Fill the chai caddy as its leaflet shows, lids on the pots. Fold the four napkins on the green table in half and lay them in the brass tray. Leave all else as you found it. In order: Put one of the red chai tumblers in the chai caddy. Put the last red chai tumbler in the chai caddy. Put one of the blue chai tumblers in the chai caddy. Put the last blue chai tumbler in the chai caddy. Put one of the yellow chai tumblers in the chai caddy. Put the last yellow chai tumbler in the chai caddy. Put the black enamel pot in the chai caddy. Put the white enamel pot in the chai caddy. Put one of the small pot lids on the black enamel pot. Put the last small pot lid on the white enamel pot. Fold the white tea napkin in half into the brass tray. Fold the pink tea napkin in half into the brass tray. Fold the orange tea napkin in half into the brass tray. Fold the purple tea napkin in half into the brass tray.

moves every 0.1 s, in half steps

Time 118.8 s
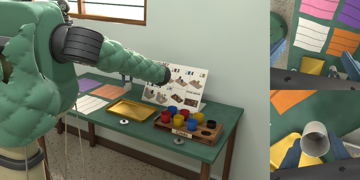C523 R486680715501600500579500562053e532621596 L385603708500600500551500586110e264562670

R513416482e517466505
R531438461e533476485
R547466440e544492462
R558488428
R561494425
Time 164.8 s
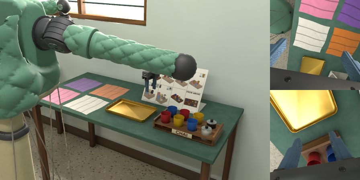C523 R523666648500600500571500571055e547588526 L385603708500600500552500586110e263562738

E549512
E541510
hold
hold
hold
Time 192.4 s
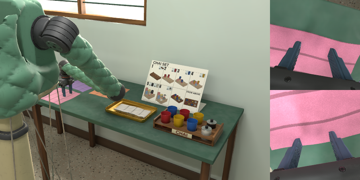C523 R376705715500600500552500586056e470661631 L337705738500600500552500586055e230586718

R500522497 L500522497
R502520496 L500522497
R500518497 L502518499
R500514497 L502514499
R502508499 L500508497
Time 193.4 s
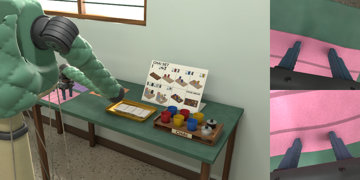C523 R376711715500600500552500586056e469663629 L337711738500600500551500586055e232589718

L500502497500500500494
hold
R500502497500500500495 L499502496500500500494
hold
hold
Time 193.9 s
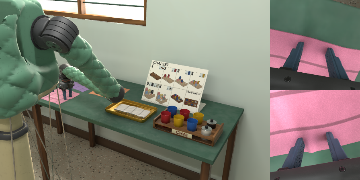C523 R376711715500600500552500586045e469663629 L337711738500600500551500586045e232589718

hold
R500502497500500500494 L499502498500500500494
hold
hold
hold
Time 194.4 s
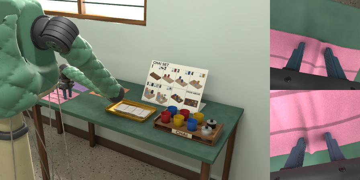C523 R376711715500600500552500586040e469663629 L337711738500600500551500586040e232589718

R500502497500500500494 L500502497500500500494
hold
hold
hold
R500502497501500502494 L498502497500500500494
Le510500507
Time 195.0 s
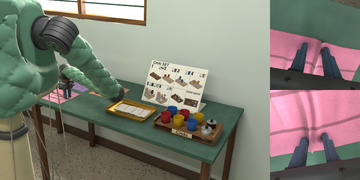C523 R376711715500600500552500586030e469663629 L337711738500600500551500586029e232589718

hold
hold
hold
R502502499500500500495 L500502497500500500495
hold
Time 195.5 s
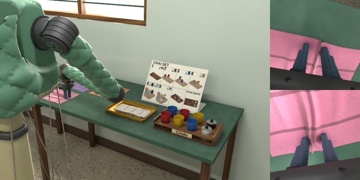C523 R376711715499600500552500586025e469663629 L337711739500600500551500586025e232588719

hold
hold
R502502496500500500494 L498502497500500500494
hold
hold
hold
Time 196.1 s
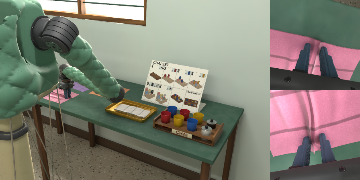C523 R376711715499600500552500586020e469663629 L337711739500600500551500586020e232588719

R500502497500500500493 L499502496498500501493
hold
hold
hold
R500502497500500500493 L499502496500500500494
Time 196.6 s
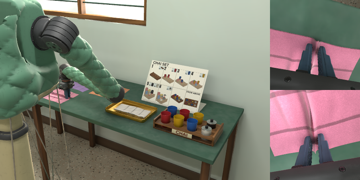C523 R376711715500600500552500586005e469663629 L337711739500600500551500586005e232588719

R500502497500500500493 L499502496500500500493
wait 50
R502502496500500500526 L498502497500500500527
hold
hold
hold
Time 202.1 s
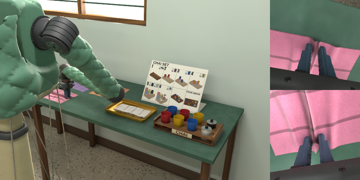C523 R376711715500600500551500586027e469663629 L337711739500600500551500586026e232588719

hold
hold
R500502497500500500526 L499502496498500501526
hold
hold
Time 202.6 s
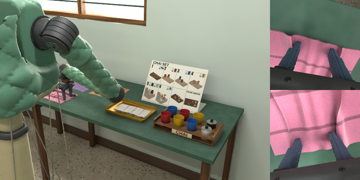C523 R376711715500600500551500586055e469663629 L337711738500600500551501586055e232588719

L500502500
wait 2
R502498499 L500498500
R502494499 L500494500
R500492497 L500492497
R500490497 L499490496
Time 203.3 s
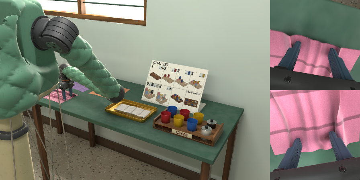C523 R376710715500600500551500586056e469663629 L337710739500600499551501586055e232588719

hold
L500494497
R500496497500500500481 L500496497503502500481
hold
R500498497 L500498497500500500500
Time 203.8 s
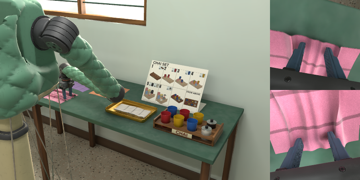C523 R376709715500600500551500586039e469663630 L337710738500600500552500586036e231588719

hold
hold
R500500497 L502500496
R500504497 L502504496
R502506499 L500506497
R502506499 L499506498
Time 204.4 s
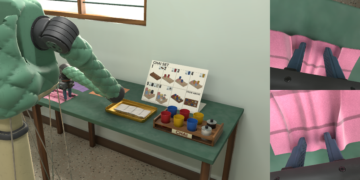C523 R376711715500600500551500586036e469663629 L337711738500600500552500586036e232589719

hold
hold
R502504499500500500490 L499502498500500500490
R500504497500500500490 L499502498500500500490
R500504497500500500490
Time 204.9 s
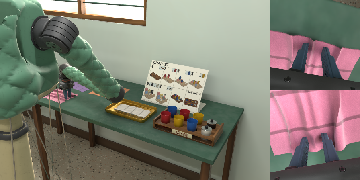C523 R376711715500600500552500586027e469663629 L337711738500600500552500586027e232589719

hold
R502504499501500502492 L500502497500500500490
L500502497500500500490
L500502497500500500490
hold
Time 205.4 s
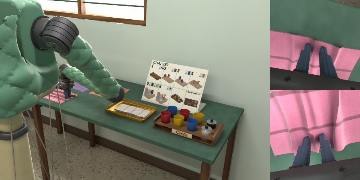C523 R376711715499600500551500586019e469663629 L337711738500600500552500586018e232589719

R500504497500500500491 L499502498500500500491
R500504497500500500491 L499502498500500500491
R500504497500500500495 L500502500500500500495
R500504497500500500495 L500502500500500500495
L500502500500500500495
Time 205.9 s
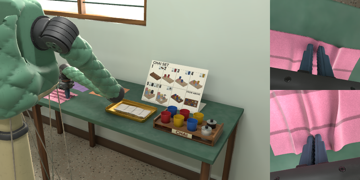C523 R376711715500600500551500586004e469663629 L337711738500600500552500586009e232589719

hold
L500502500
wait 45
R502496496 L500494500
R502486496 L500486500
R502472499500500500495 L502472499
R500458497 L502458496
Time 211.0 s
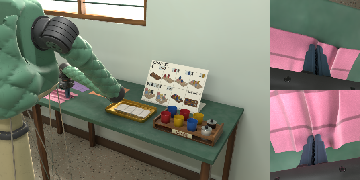C523 R376708715500600500551500586003e470663630 L337708739500600500552500586002e231588718

R499452496 L501452494
R501452494 L500450497
R500452497 L500450497
R502452499 L500452497e500478503
R502452499 L500454497e498482501
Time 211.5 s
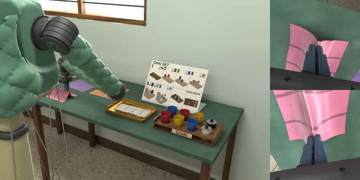C523 R376696715500600500551500586002e471660633 L337696738500600500552500586002e227582717

R500452497e502480520 L502452499e497486500
R500452497e512466531 L500452497
R500452497e522452541 L500450497
R500452497e526444543 L500452497
R502452499e524444540 L500452497
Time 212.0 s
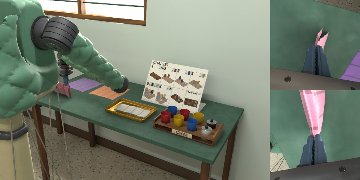C523 R376684714500600500551500586002e476650640 L337684738500600500552500586002e224578715

R502454499e516456533 L500454497
R500458497e514460529 L500458497
R500466497e513460528 L500466497
R500474497e509464523 L502474496
R502486496e502482513
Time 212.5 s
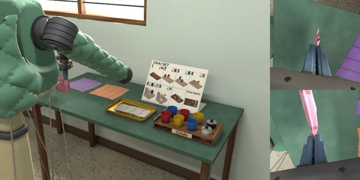C523 R376674715500600500551500586002e481639647 L337674738500600500552500586002e222575713

Re497494507
hold
hold
L500496497
hold
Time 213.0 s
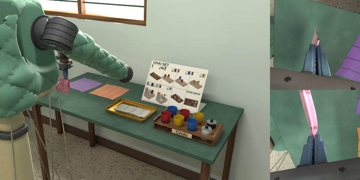C523 R376674715500600500551500586002e481638647 L337674738500600500552500586002e221574713

hold
hold
hold
hold
hold
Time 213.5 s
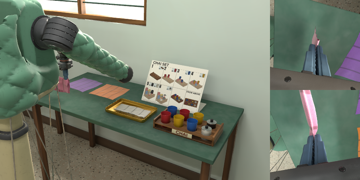C523 R376674715500600500551500586002e481638647 L337674738500600500552500586002e221574713

hold
hold
hold
hold
hold
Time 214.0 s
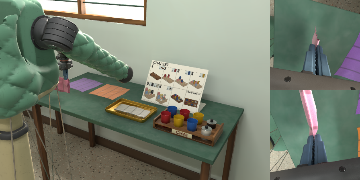C523 R376674715500600500551500586002e481638647 L337674738500600500552500586002e221574713

hold
hold
hold
hold
hold
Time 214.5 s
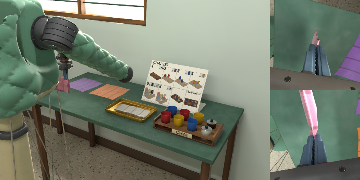C523 R376674715500600500551500586002e481638647 L337674738500600500552500586002e221574713

L502496496
R511496492 L511496492
R525496484 L525496484
R543496474 L544494475
R557496466500502500500 L558492468
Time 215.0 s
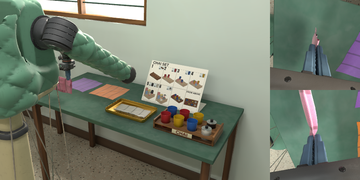C523 R383674711500600500552500586002e486638644 L344673735500600500552500586002e225576716

R565494460 L566492462
R567494459 L567494459e561514540
R567494459 L567494459e567512541
R568494458 L568494461e571514540
R567494459 L568494461e570512538
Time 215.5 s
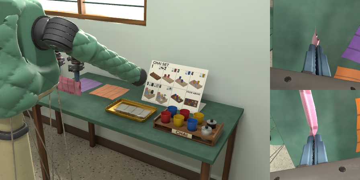C523 R401673701500600500552500585002e501637631 L362673725500600500552500586002e240579726

R569494460 L568494458e573516536
R569494460 L568492458e573518533
R568492461 L567492459e574518530
R569492460 L569494460e580514531
R568494458 L569494460e583514529
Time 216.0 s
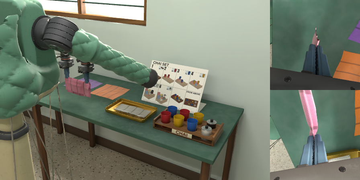C523 R419671691500600500552500585002e516633615 L380672715500600500552500586002e259582735

R568494458 L569492459e585518525
R569494459 L569492459
R568494461 L568494461
R567494459 L568494461
R567494459 L567494459
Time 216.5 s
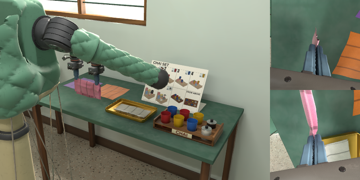C523 R438670680500600500552500585002e528627597 L399670705500600500552500586002e280586740

R568494458 L568494458e588514513
R567494459 L567494459e589510510
R567496459 L568494461e586512507
R565496457 L567496459e586516502
R565496457 L565496457e586516499
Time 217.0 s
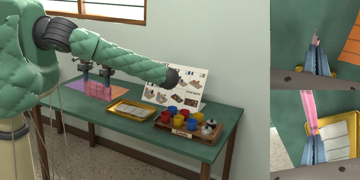C523 R456670670500600500552500585002e538619577 L417670694499600500552500586002e302589743

R564496456 L563496457
R563496457 L563496457
R562496455 L563498457
R560498457 L560498457
R562498455 L562498455
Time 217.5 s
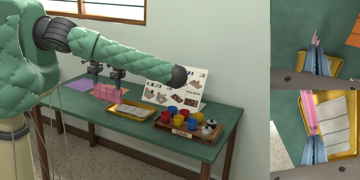C523 R474670658499600500552500585002e544609556 L435670683499600500552500586002e324593741

R562498455 L560498457e583508485
R560498454500502500500 L560498457
R560498454 L562498455
R562498455 L562498455
R562498455 L562500455
